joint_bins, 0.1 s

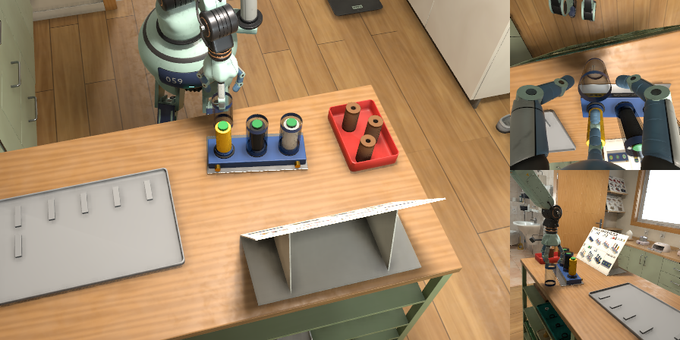R joints -32 1 127 -7 46 -33, 287 177 132, 0 -1 -100, 36 93 0, 70, tips 0 -43 147, 38 22 147, -37 22 147. Torso joints 269. Base. Camera 1308 360 1276, -56 -5 -83, -10 99 1

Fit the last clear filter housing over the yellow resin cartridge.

128 132 130 127 121 129 126 128 128 128 128 128 128 128 128 128 128 128 128 128
